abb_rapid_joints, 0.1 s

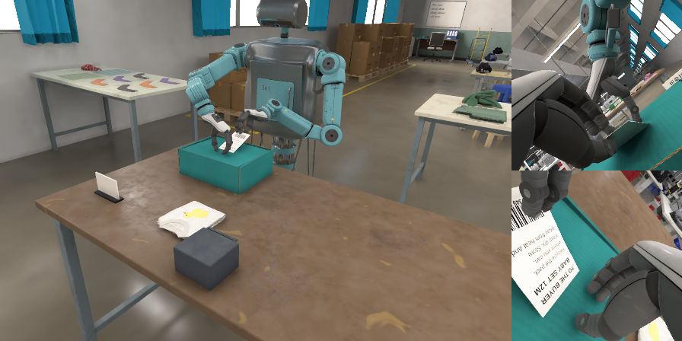R joints 80 7 -72 53 93 -64 -52, 579 28 918, 6 0 -100, 3 100 0, 27, tips 15 26 124, 21 69 125, 4 68 125. L joints 21 16 -62 126 -54 -74 61, 456 34 954, 73 -2 -68, -68 2 -73, 17, tips 15 -30 124, 21 -62 125, 4 -62 125. Torso joints 299. Base. Camera 1549 791 1395, -77 -48 -42, -54 84 3
T_ROB_R: MoveAbsJ [80.3,6.5,-72.1,52.6,92.9,-64.5,-52.1], vmax, fine, tool0;
T_ROB_R: g_MoveTo 27.1;
T_ROB_R: Set_thumb [15.2,26.2,124.2];
T_ROB_R: Set_index [21.2,68.9,125.0];
T_ROB_R: Set_middle [4.5,67.7,125.5];
T_ROB_L: MoveAbsJ [20.6,15.8,-61.6,125.5,-53.7,-74.5,60.6], vmax, fine, tool0;
T_ROB_L: g_MoveTo 16.6;
T_ROB_L: Set_thumb [15.1,-30.3,124.1];
T_ROB_L: Set_index [21.2,-61.9,124.8];
T_ROB_L: Set_middle [4.0,-61.9,125.1];
Set_torso [299.4];
Set_base [0.0,0.0,0.0];

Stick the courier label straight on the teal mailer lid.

T_ROB_R: MoveAbsJ [80.4,7.1,-72.0,53.5,92.9,-64.7,-51.8], vmax, fine, tool0;
T_ROB_R: g_MoveTo 29.3;
T_ROB_R: Set_thumb [14.5,24.7,124.5];
T_ROB_R: Set_index [21.3,69.7,125.2];
T_ROB_R: Set_middle [4.4,67.7,125.6];
T_ROB_L: MoveAbsJ [20.5,15.8,-61.7,125.6,-53.9,-74.5,60.6], vmax, fine, tool0;
T_ROB_L: g_MoveTo 13.9;
T_ROB_L: Set_thumb [14.9,-30.1,124.1];
T_ROB_L: Set_index [21.2,-58.9,124.8];
T_ROB_L: Set_middle [4.1,-56.9,125.1];
Set_base [0.0,0.1,0.0];
